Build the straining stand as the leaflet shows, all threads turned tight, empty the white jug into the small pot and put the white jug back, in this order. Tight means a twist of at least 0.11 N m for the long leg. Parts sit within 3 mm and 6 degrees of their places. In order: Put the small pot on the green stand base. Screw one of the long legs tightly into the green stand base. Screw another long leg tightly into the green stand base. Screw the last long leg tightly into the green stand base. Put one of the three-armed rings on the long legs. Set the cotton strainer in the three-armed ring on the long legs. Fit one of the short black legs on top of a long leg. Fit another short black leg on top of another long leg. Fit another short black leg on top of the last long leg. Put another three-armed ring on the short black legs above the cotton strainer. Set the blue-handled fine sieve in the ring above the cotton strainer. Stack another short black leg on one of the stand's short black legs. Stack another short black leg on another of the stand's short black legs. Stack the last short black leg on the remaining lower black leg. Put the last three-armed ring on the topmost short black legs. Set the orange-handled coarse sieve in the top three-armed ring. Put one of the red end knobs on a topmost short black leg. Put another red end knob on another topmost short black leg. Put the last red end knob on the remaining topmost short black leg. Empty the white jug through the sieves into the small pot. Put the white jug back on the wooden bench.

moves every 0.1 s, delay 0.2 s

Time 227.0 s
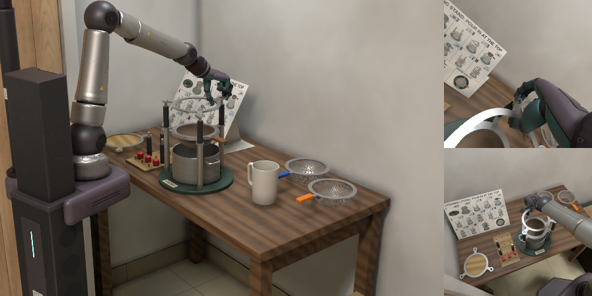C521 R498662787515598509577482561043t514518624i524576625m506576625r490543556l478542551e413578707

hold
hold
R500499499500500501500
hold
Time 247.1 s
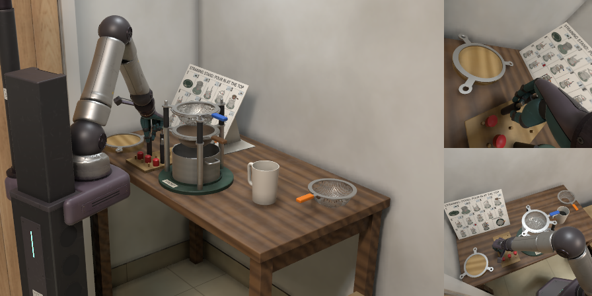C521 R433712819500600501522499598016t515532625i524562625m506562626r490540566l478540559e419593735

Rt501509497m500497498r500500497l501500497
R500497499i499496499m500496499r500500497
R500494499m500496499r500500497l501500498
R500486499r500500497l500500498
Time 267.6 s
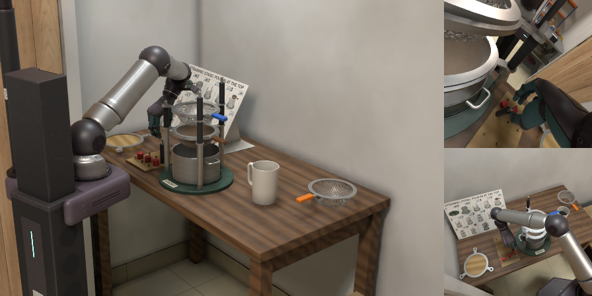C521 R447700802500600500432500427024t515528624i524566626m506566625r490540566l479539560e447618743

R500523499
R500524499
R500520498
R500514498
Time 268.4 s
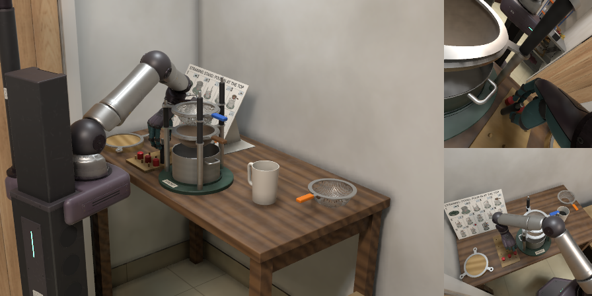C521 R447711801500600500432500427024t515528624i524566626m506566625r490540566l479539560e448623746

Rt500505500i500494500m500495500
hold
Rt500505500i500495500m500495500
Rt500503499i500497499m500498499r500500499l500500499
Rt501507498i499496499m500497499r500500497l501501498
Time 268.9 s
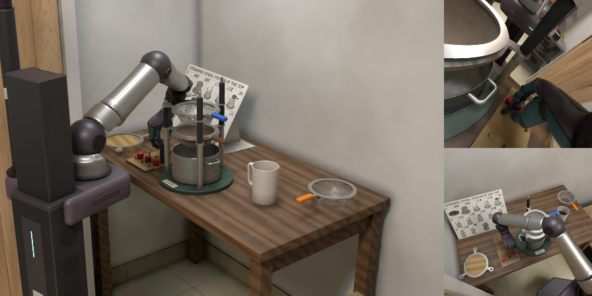C521 R447711801500600500432500427016t515531625i524562626m506562625r490540566l479539560e448623746

Rt501508497i499496498m500497498l501500497
R500498499t501508498i499495499r500500497l501501497
R500495499m500496499r500500497
R500488499m500497499r500500497l501500498
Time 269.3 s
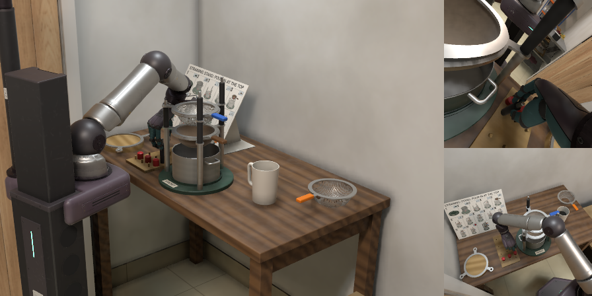C521 R447711801500600500432500427013t515533624i524561625m506561625r490540564l479539557e448623746

R500479499501502500500t500508498i499495498r500500497l500500498
R501466499501508500500
R502453498500516500500r500501497l500500498
R503441497500528500500
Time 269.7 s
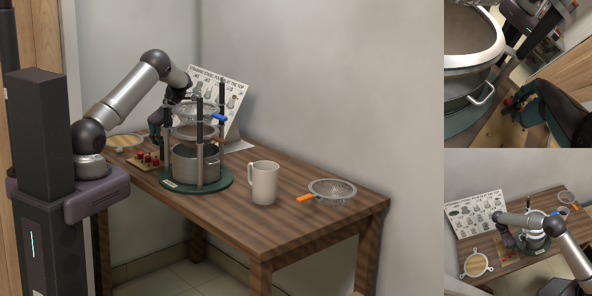C521 R447707802500600500431500427013t515533624i524560626m506561625r490540560l479540554e448621745

R505434496500539500500t501508498r500501498l500501498
R507429494500548500500
R510428492500552500500r500501498
R512428489500554500500
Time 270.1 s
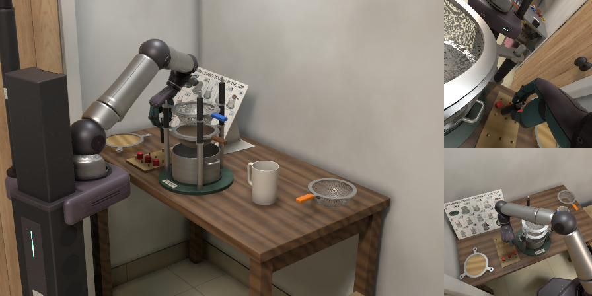C521 R448688801501600500411501455013t515533624i524560625m506561625r490541557l479540552e448611738

R514430485500555500500r499501499l500501499
R513432479501555501500
R512434473501555501500
R507442467501553501500
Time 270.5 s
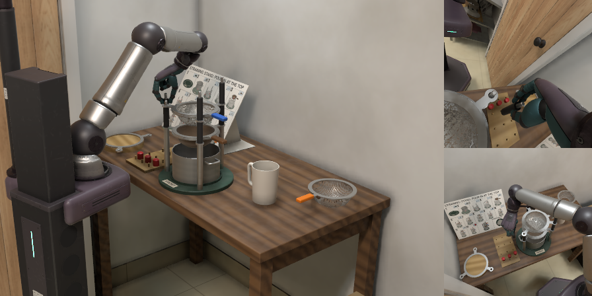C521 R452664798502600499401502516013t515533624i524560625m506561625r490542556l478541551e445595721

R501453465500550501500
R497467467500542501500
R495481475500531500500
R496491483500519500500
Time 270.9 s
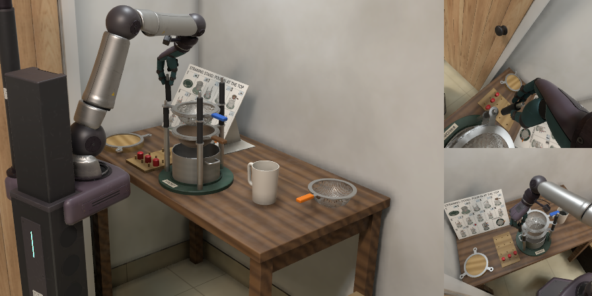C521 R454645787500600500429501570013t515533624i524560625m506561625r490542556l478542551e430580701

hold
R499499496
hold
hold
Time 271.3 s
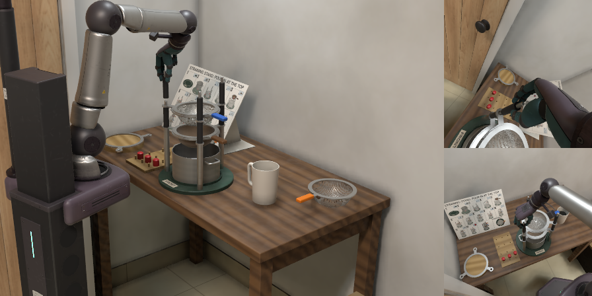C521 R453642782500600500446500584013t515533624i524560625m506561625r490542556l478542551e418576692

R499502498501500500500
R499504498502501501500
R500505498
R500506498
R500508498
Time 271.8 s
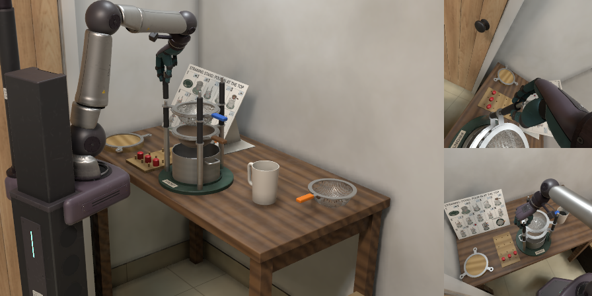C521 R453642782500600500446500584013t515533624i524560625m506561625r490542556l478542551e418576692

R500510499
R500511499
R499510499
R499508499
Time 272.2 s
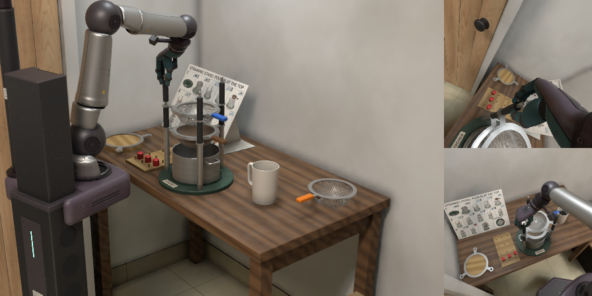C521 R453645782499600501447499585013t515533624i524560625m506561625r490542556l478542551e418576692

R499505499
hold
hold
hold
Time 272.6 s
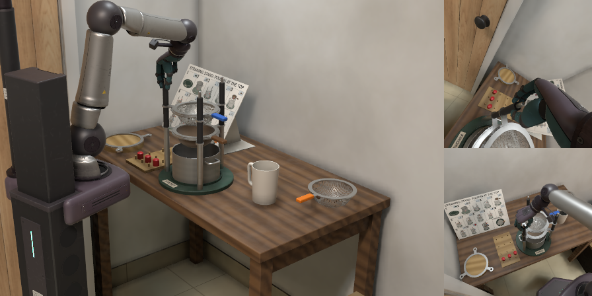C521 R453648782499600501447499585013t515533624i524560625m506561625r490542556l478542551e419576692

Rt501504499i500498500m500499500
Rt501500500i500500501m500500501
Rt500498500i500502500m500502500
Rt500496500i500504499m500504499
hold
Ri500504500r500499501l500499501
Rt500499500m500501501r501497503l500500503
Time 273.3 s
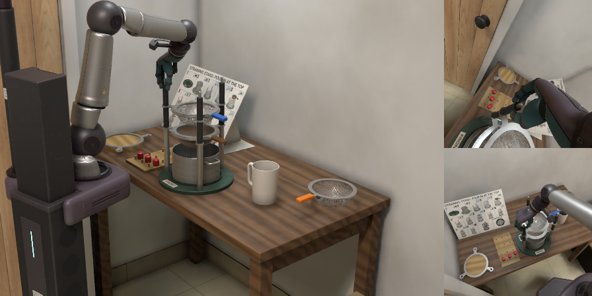C521 R453649782499600501447499585017t515530624i524562625m506563625r490542556l478542551e419576692

Rt500499500m500501501r500499506l501498505
Rr500499505l501499503
Rl501498503
Rr500500502l501499503
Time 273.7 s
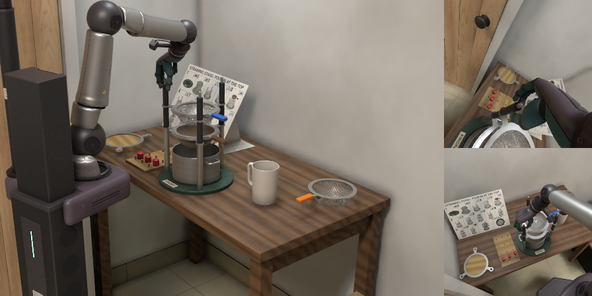C521 R453649782499600501447499585023t515528624i524566625m506566625r490540559l478541554e419576692

Rr500500502
Rr500500502l500500502
Rr500500502
R500499498t500494500i500506500m500506500r500500502l500500501
R500495498t500482500i500518500m500518500
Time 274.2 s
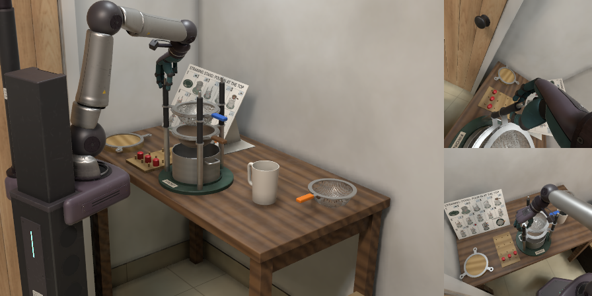C521 R453649782499600501447499585023t515528624i524566625m506566625r490540564l479539559e419576692

R500489499t500482500i500518500m500518500
R499477501500503500500
R496467505499509499500i500504500
R490464516498519499500
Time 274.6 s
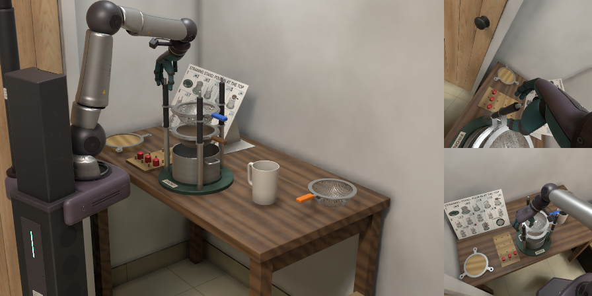C521 R453647782499600501447499585057t515511624i524584626m506583625r490540566l479539559e418576692

R484470529497529499500
R477485542497537499500
R474501551497542499500
R473515554498543499500
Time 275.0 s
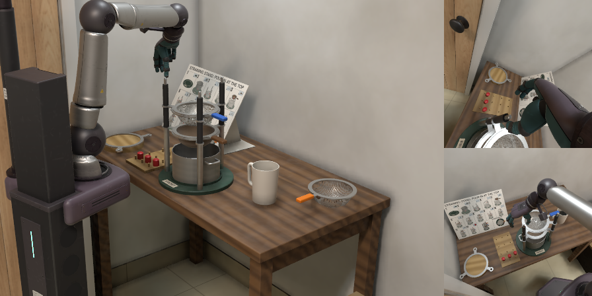C521 R449636788500600498468502595062t515508624i524586626m506585625r490540566l479539559e414575691

R473525556499543499500
R474532555500543499500
R474536555501544499500
R475539555501545499500
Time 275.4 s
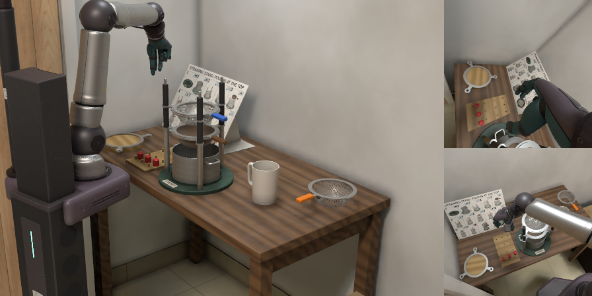C521 R441641806498600494518506598062t515508624i524586626m506585625r490540566l479539559e413576696

R476543556502546498500
R477547556503544497500
R478550556503539495500
R479553554503530495500
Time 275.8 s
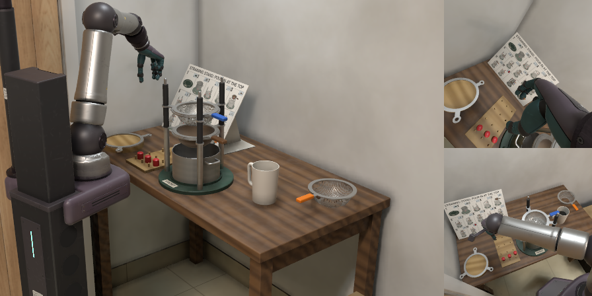C521 R433655825496600496565506576062t515508624i524586626m506585625r490540566l479539559e411581715

R481555552503519495500
R483557550504510495500
R486560546504504494500
R487563542504501494500
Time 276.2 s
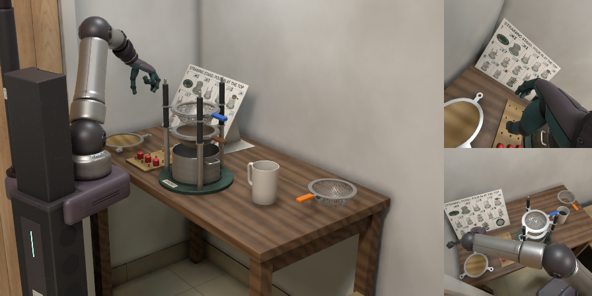C521 R426673845500600499586500551062t515508624i524586626m506585625r490540566l479539559e403595740

R490567537505500493500
R492569530505500492500
R495568522505500492500
R496560514505499493500
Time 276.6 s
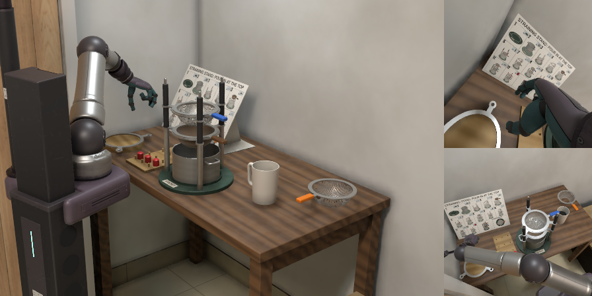C521 R422694859508600504587492549062t515508624i524586626m506585625r490540566l479539559e397613756

R498546507504499495500
R499530503503499496500
R500516500
R500506499501500499500
